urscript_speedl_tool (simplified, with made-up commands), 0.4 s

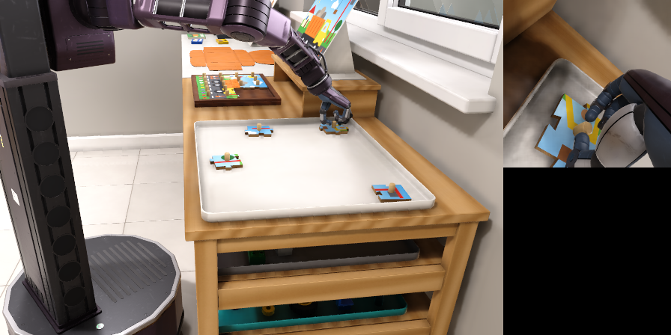R 232 404 1116, 0 100 0, 100 0 5, 7, tips 15 25 90, 15 53 91, 6 37 62, -8 34 55, -18 32 50. Base. Camera 1161, 1 43 90, 100 -2 0

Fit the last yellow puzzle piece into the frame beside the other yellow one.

speedl(in_tool([0.001, 0.001, 0.006, 0.00, 0.00, 0.00]), a=5)
rq_move(249)
set_thumb([0.000, 0.000, 0.000])
set_index([-0.001, -0.007, 0.000])
set_middle([0.000, 0.000, 0.000])
set_ring([0.000, 0.000, 0.000])
set_little([0.000, 0.000, 0.000])
set_base([0.000, 0.000, 0.000])
